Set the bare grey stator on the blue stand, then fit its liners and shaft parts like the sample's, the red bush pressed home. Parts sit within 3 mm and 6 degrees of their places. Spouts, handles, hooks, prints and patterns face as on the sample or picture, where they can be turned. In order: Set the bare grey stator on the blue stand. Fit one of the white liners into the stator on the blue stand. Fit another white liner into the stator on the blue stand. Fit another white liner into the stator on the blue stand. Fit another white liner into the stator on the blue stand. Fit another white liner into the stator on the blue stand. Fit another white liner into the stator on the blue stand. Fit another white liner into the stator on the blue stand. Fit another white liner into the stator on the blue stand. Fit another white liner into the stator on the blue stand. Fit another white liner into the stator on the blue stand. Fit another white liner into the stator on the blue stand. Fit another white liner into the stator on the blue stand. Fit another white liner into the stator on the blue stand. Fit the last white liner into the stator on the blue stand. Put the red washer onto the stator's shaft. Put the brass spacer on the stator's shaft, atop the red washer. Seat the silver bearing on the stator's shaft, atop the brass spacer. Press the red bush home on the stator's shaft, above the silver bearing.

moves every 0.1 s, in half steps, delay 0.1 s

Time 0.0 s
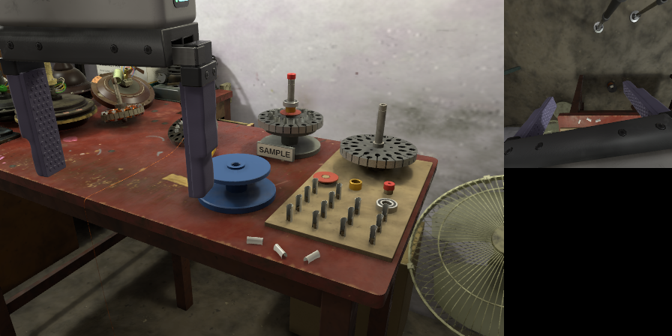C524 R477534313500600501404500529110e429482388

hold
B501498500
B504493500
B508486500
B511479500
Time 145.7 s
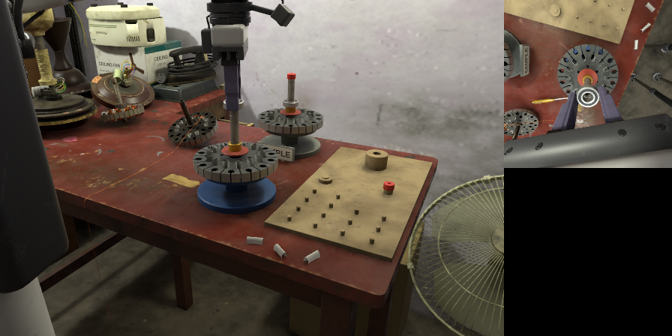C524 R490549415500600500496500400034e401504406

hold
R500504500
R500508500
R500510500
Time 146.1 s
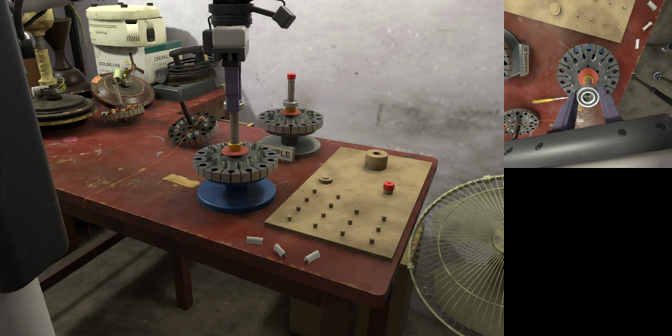C524 R490550416499600500496500400034e402504407

R500510500
hold
hold
hold
R499508502
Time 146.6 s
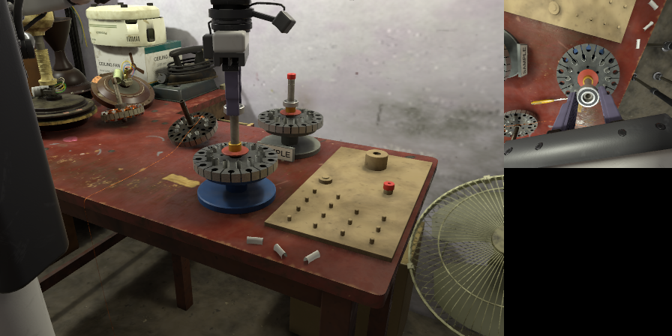C524 R490551416499600500496500400034e402504407

R499518502
R499534502e497522500
R499544502e497528500
R499540502e497528500
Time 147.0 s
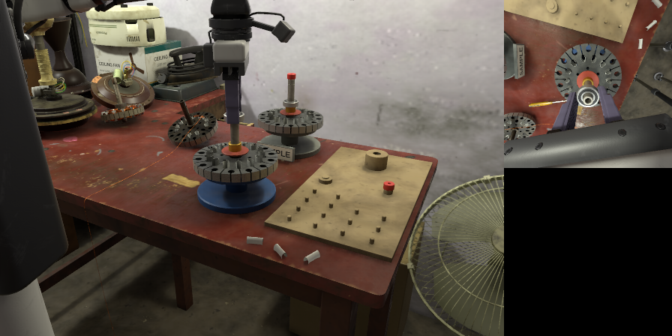C524 R490556416499600500496500400034e401507407

R499528502e496514499
R499518502e500508500
R500510503500500500510e500504500
R500504503500500500507
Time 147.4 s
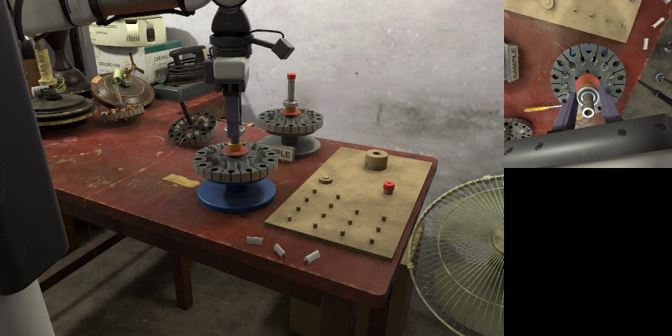C524 R490561416499600500496500400034e401511407

hold
R499502502
hold
R500500500
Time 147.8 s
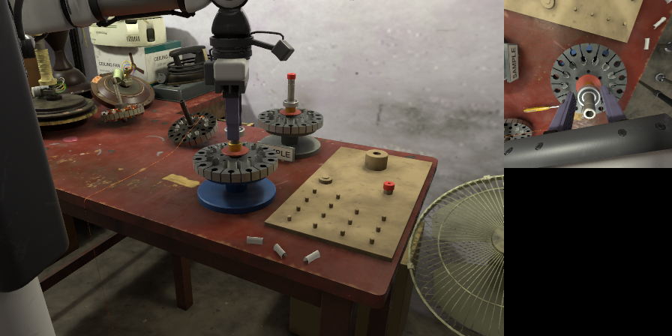C524 R490562416499600500496500400041e401511407

R500500500
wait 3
R500492500
R500486500
R500484500
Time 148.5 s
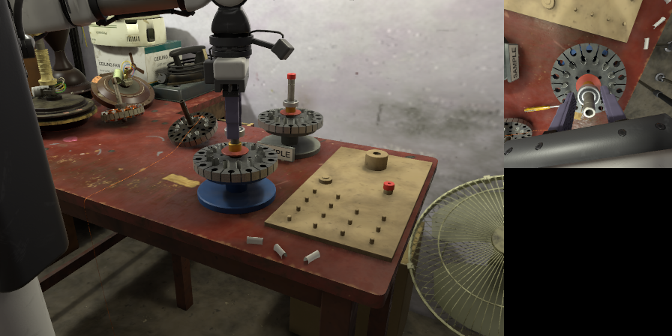C524 R490561416499600500496500400041e401510407

R500486500
hold
hold
R501500498500500500477
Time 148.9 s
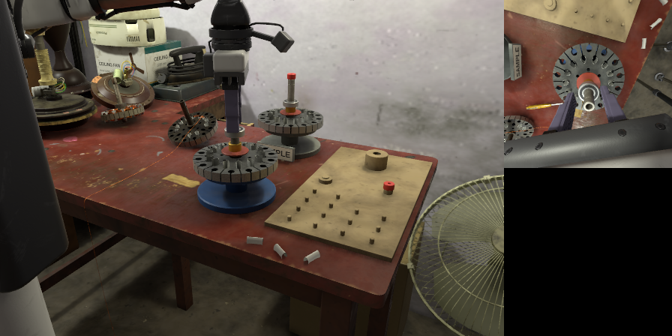C524 R490558416499600500496500400041e401509407

hold
R500500500
hold
hold
hold
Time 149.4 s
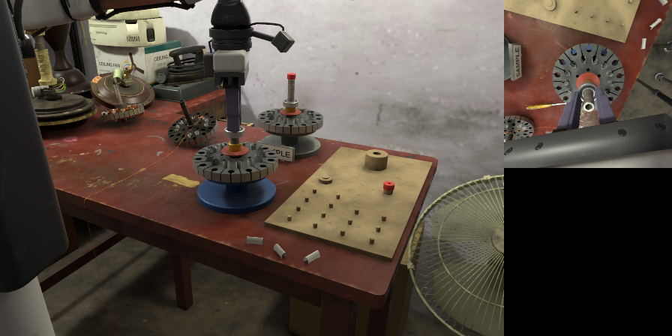C524 R490558416499600500496500400018e401509407

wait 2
R500504500
R500508500
R500512500
R500518500
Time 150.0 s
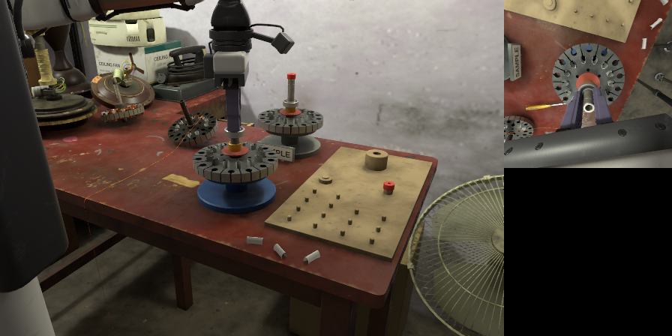C524 R490559416499600500496500400018e401509407

R500526500
R500534500
R500540500
R499546502
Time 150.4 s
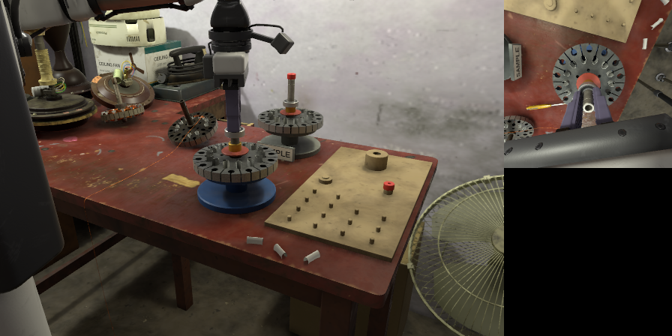C524 R490559416500600501496501400018e401509407

R499548502
R499548502
R499544502
R499542502
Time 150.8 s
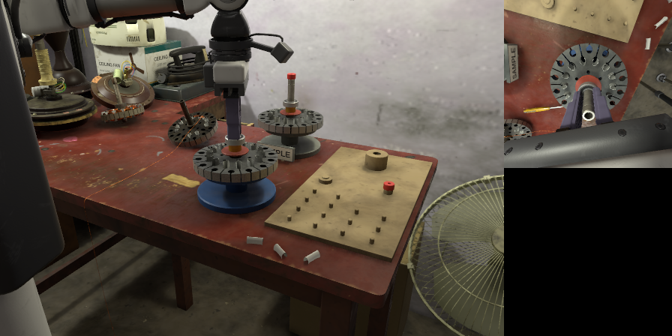C524 R490563416500600501496501400018e401511407

hold
hold
R499522502
R500502500
R500486500
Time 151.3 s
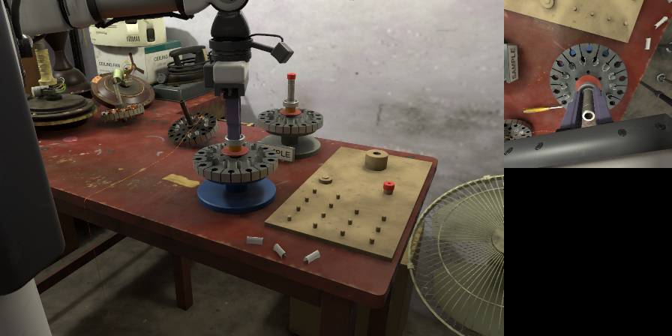C524 R490563416500600500496500400018e401511407

R500468500
R500446500
R501436498
R506448499e510478503
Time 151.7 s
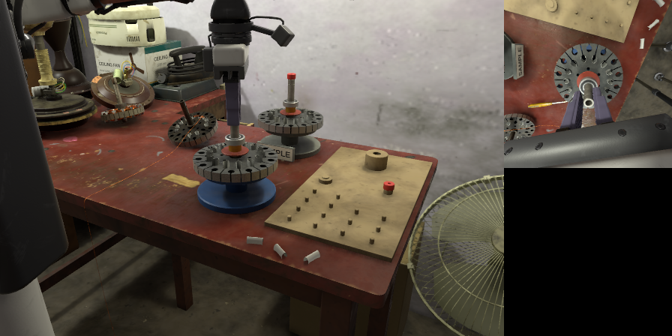C524 R490554416500600500496500400018e401507407

R516470499500500500515
R537492497
R558510496
R582528496
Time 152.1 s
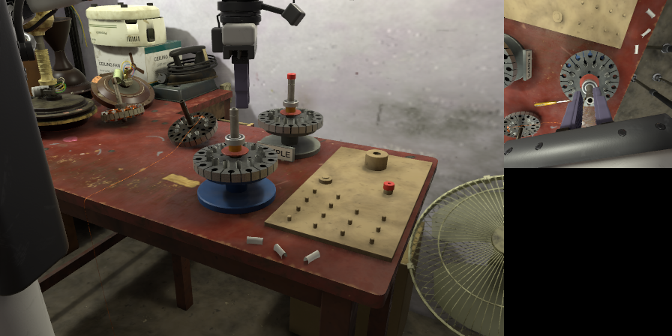C524 R496549415500600500496500400018e405504408

R602542496
R614554494
R616560494
R618562495e612534513
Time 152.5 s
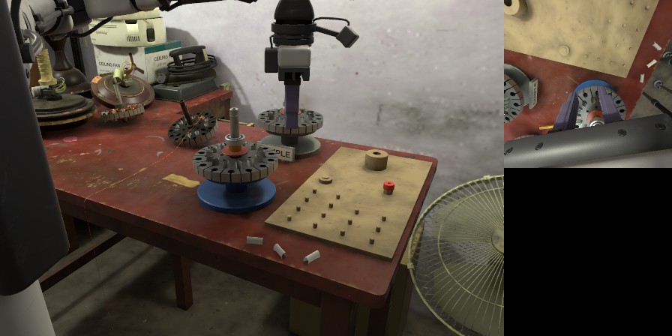C524 R517559414499600500496500400033e425505414

R618562495500500497500
R619562494
R616562494
R602558496502500497500
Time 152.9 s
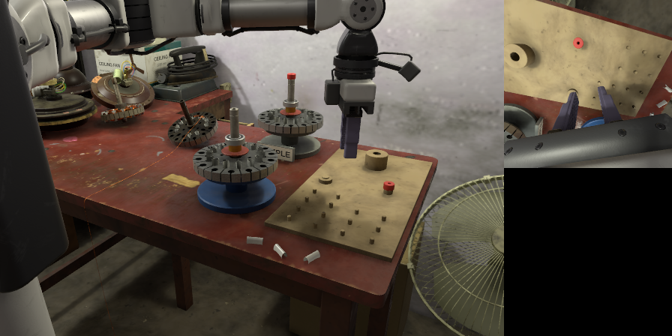C524 R542572413499600499496499400033e449512415

R584552497
R558538498
R536524499
R514512501
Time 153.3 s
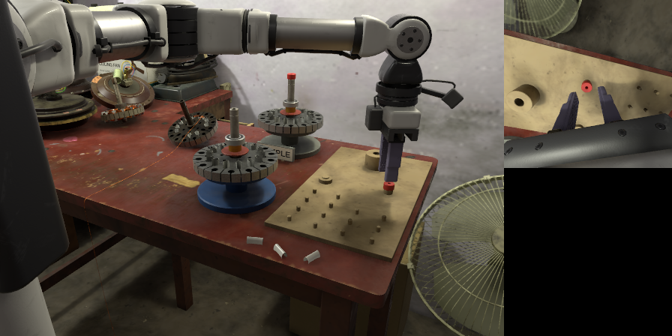C524 R558582412499600500495500400033e467517412

R504504501
hold
hold
R500508500
R497518500
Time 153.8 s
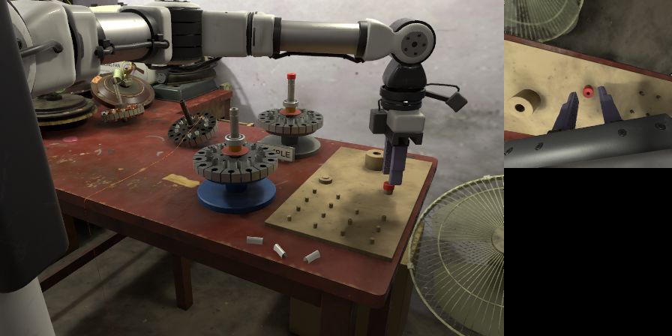C524 R559583412500600500495500400033e469518411

R497522500
R497520500
R499514502
hold
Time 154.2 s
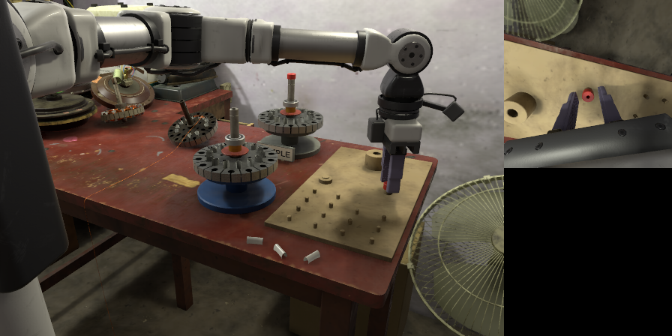C524 R559587412500600500495500400033e468520411

hold
R500498500500500500467
hold
R500500500
hold
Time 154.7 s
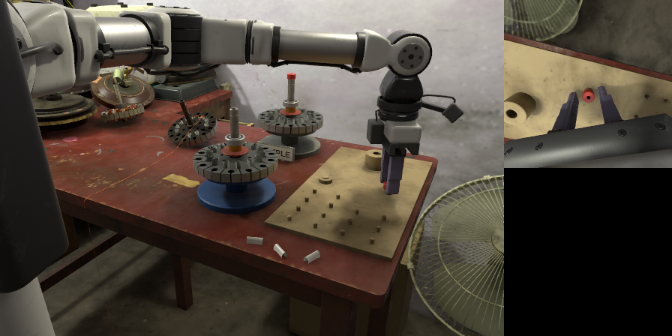C524 R558587412500600500495500400033e468520411

hold
hold
hold
hold
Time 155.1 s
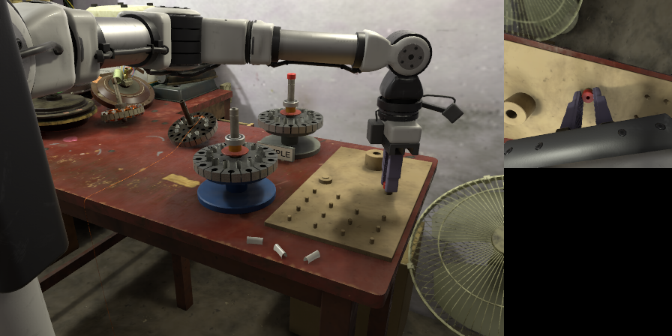C524 R558587412500600500495500400018e468520411

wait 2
R498486499
R493468500
R477440501
R457418501
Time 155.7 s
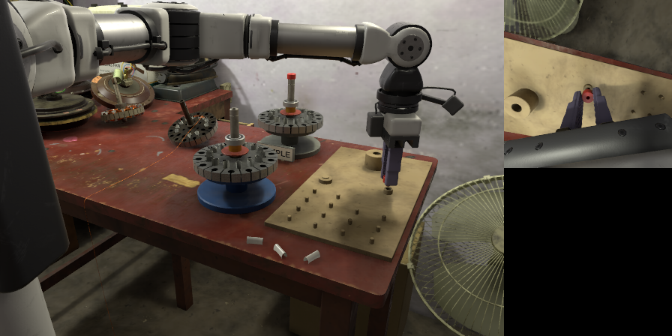C524 R557583412500600500495500400018e467518412

R429404502
R403400503e408458517
R386400506
R376404506
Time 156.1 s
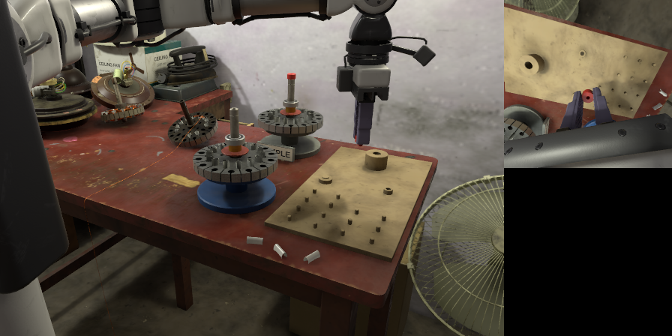C524 R541562413501600501496501400018e453509415

R374420506
R374442506498500503500
R374470506
R376490506e381492472
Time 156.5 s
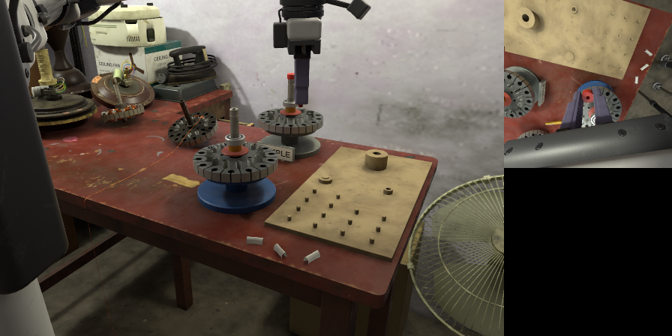C524 R515546414501600500496500400018e428501414

R392500505e392478465
R412502505
R439504502
R463504503
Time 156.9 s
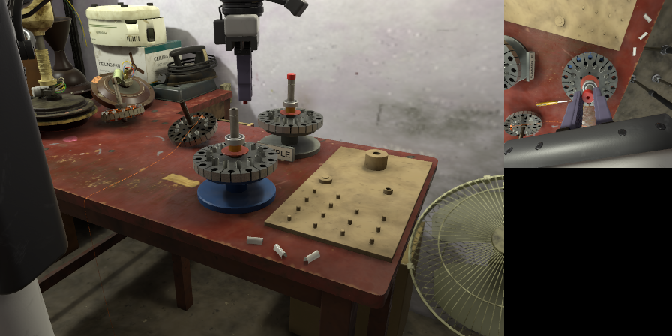C524 R494546415501600500496500400018e406499408

R483504503
R494506501
R500506500
R500506500
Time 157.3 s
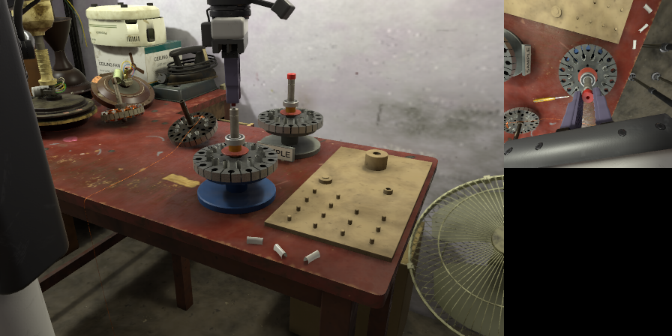C524 R490547416500600500496500400018e401500406

hold
hold
hold
R500500500502500501500
R500502500
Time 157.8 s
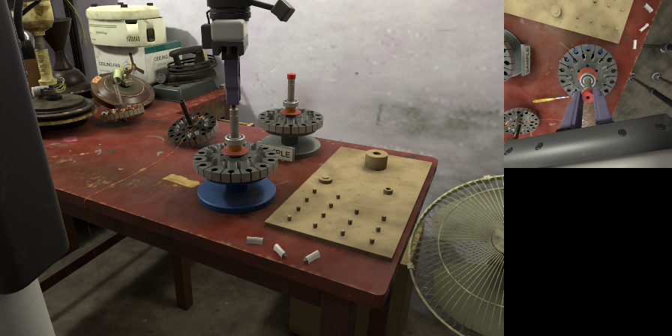C524 R490547416500600500496500400018e401500406

R500504500
R500506500
R500508500
R500510500
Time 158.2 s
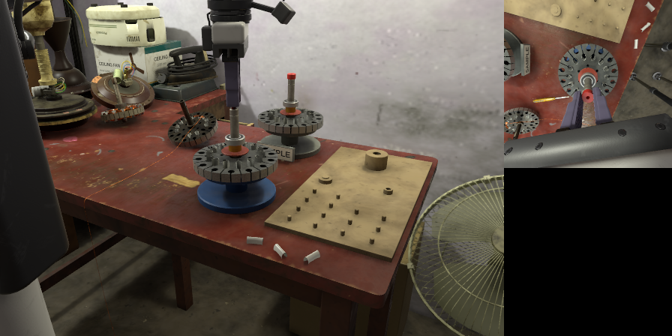C524 R490548416500600500496500400018e401500406

R500512500
hold
R500500500
hold
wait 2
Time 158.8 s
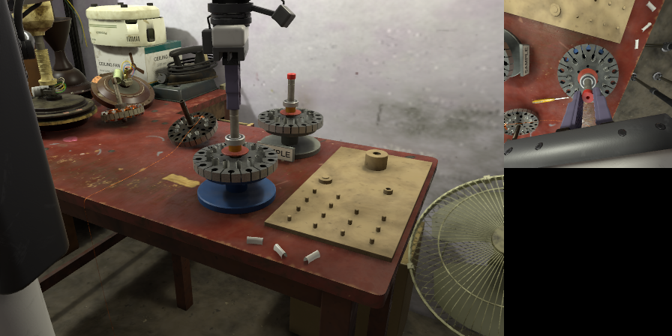C524 R490549416500600500496500400018e401500406

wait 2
R500506500
R499510502
R499516502
R499524502
R499528502
R499532502
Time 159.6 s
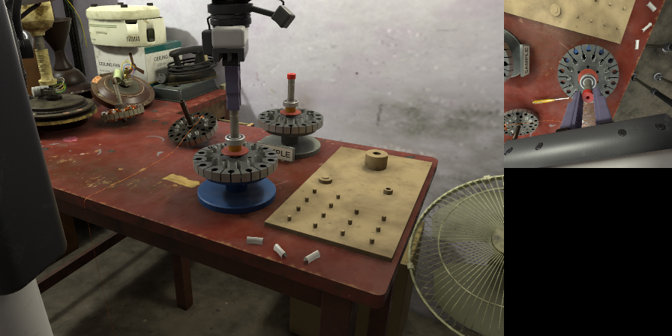C524 R490550416500600501496501400018e401501406

hold
hold
R499516502
R499502502
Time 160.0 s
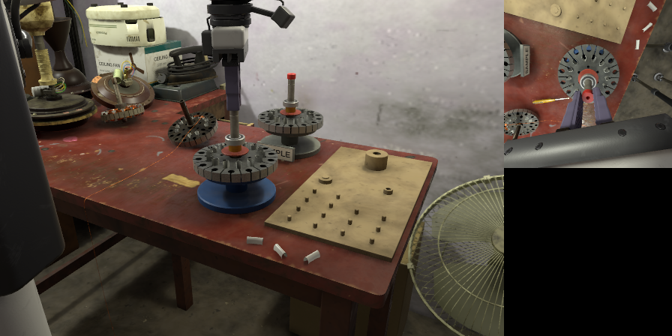C524 R490550416500600501496501400018e401501406

R499498502
R500494500
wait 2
R500500500
hold
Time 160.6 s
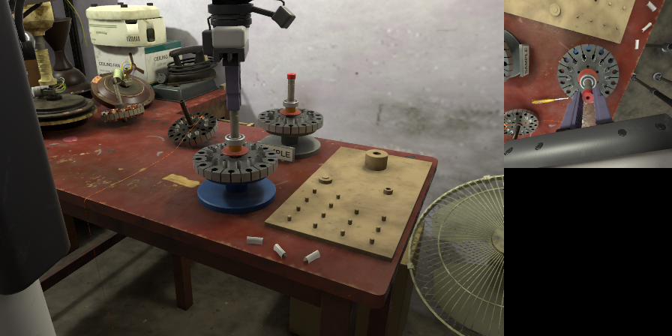C524 R490550416500600500496500400018e401500406

hold
hold
R500500500500500500522
hold
hold
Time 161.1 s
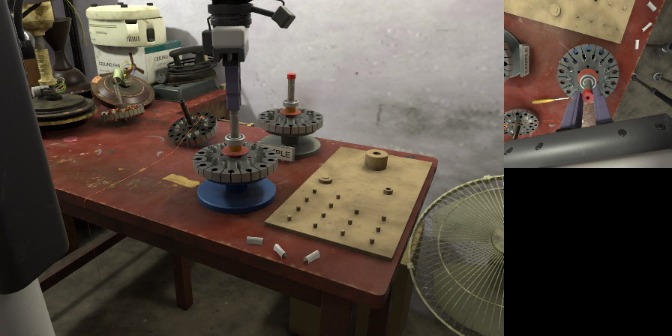C524 R490550416500600500496500400020e401500406

hold
hold
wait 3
R500482500
R500462500500500500520
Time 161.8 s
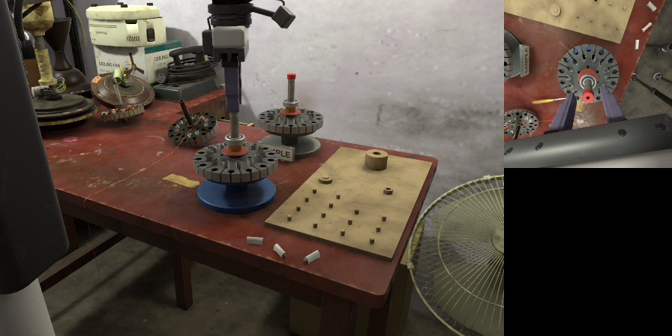C524 R491550416500600500496500400040e401500406

R508440499
R521428498
R545438496
R565458496
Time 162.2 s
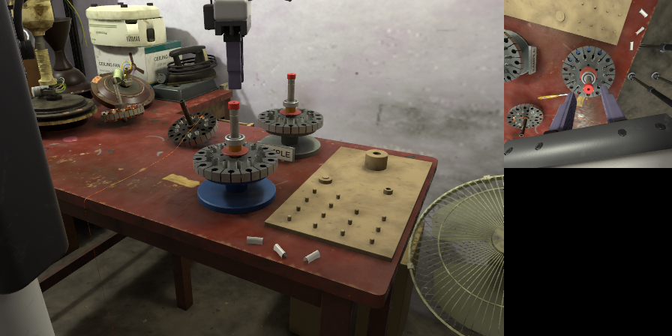C524 R492538416500600500496500400043e404494406

R575480496
R572494496
R554500498
R534500501
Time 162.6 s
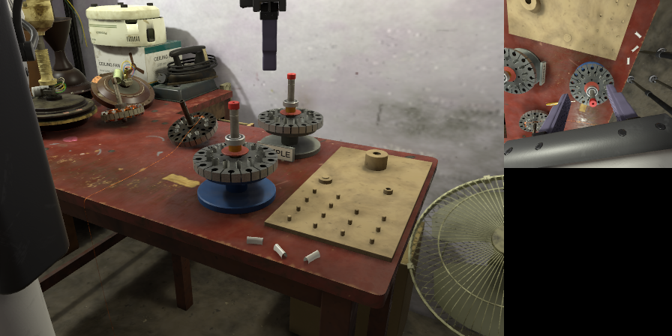C524 R507532415499600500496500400060e418489410

R516500499
hold
hold
R499500502
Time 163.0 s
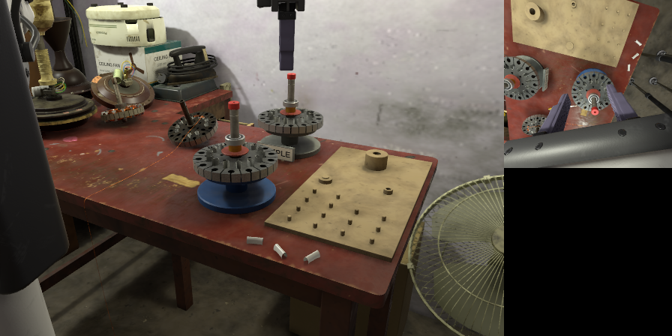C524 R512533415500600500496500400060e423489411

hold
hold
hold
hold
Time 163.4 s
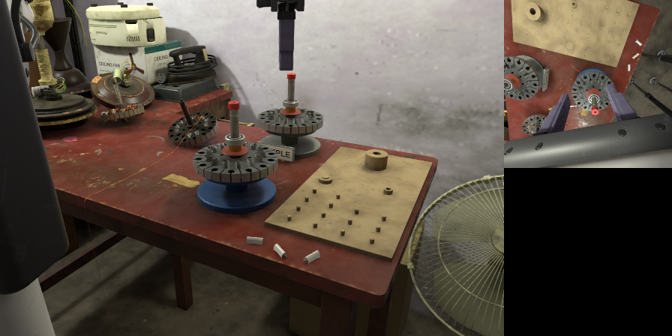C524 R511532415500600500496500400060e423489411

hold
hold
hold
hold
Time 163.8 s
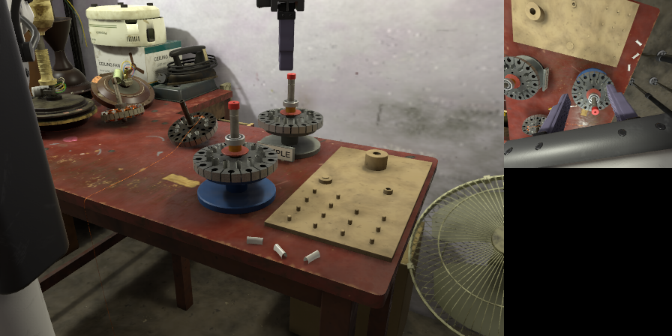C524 R511532415500600500496500400060e423489411

done
